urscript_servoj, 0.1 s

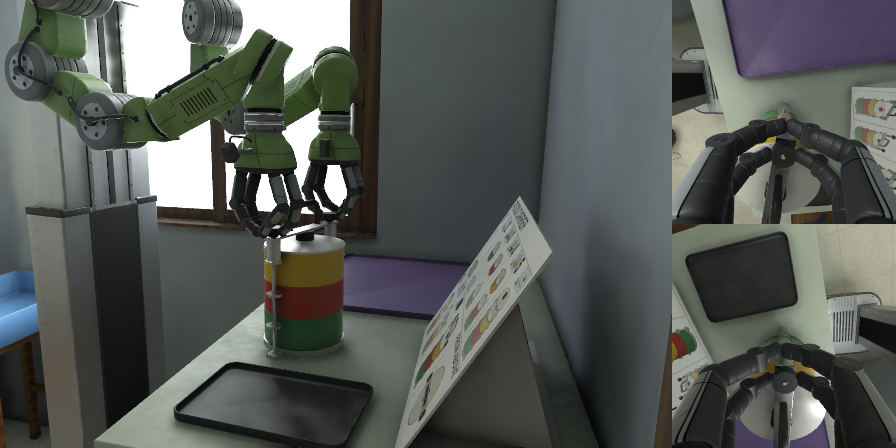R joints -1 -24 73 65 118 150 -55, 458 -191 222, 0 0 -100, -100 9 0, 0, tips 19 -8 142, 18 4 140, -18 19 146, -18 -18 146. L joints -25 -7 69 48 125 141 -30, 484 10 223, 0 0 -100, 100 -1 0, 0, tips 18 8 142, 18 -4 141, -18 -19 146, -18 19 146. Torso joints 837. Base. Camera 878 -874 384, -40 90 -19, 91 40 1
servoj([-0.0203, -0.4205, 1.2728, 1.1272, 2.0640, 2.6112, -0.9666]) # right
rq_move(255) # right
set_thumb([0.019, -0.008, 0.142]) # right
set_index([0.018, 0.004, 0.140]) # right
set_middle([-0.018, 0.019, 0.146]) # right
set_ring([-0.018, -0.018, 0.146]) # right
servoj([-0.4372, -0.1227, 1.1979, 0.8343, 2.1821, 2.4638, -0.5290]) # left
rq_move(255) # left
set_thumb([0.018, 0.008, 0.142]) # left
set_index([0.018, -0.004, 0.141]) # left
set_middle([-0.018, -0.019, 0.146]) # left
set_ring([-0.018, 0.019, 0.146]) # left
set_torso([0.837])
set_base([0.000, 0.000, 0.0000])

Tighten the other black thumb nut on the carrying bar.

servoj([-0.0225, -0.4177, 1.2530, 1.1574, 2.0337, 2.6481, -0.8381]) # right
rq_move(242) # right
set_thumb([0.019, -0.015, 0.145]) # right
set_index([0.018, 0.013, 0.144]) # right
set_middle([-0.018, 0.011, 0.144]) # right
set_ring([-0.018, -0.012, 0.144]) # right
servoj([-0.4337, -0.1028, 1.2545, 0.7172, 2.2380, 2.3850, -1.0164]) # left
rq_move(232) # left
set_thumb([0.018, 0.017, 0.146]) # left
set_index([0.018, -0.016, 0.146]) # left
set_middle([-0.018, -0.015, 0.145]) # left
set_ring([-0.018, 0.016, 0.145]) # left
set_base([0.000, 0.000, -0.0002])
